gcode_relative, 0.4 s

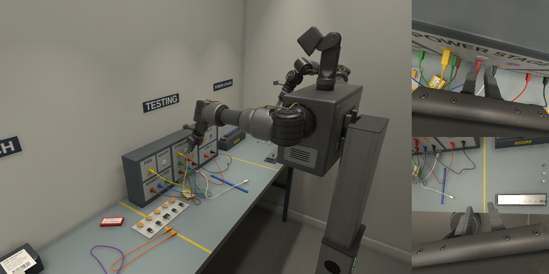R 440 -396 409, 37 20 -91, 34 -94 -7, 30. L 732 81 199, 46 6 -89, 13 -99 0, 17. Base. Camera -232 964 807, 64 -68 -37, -73 -68 -2

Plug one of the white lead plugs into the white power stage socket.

T2 G91 G1 X-12.7 Y-1.0 Z-3.5
M100 (base) -0.8 0.0 0.0
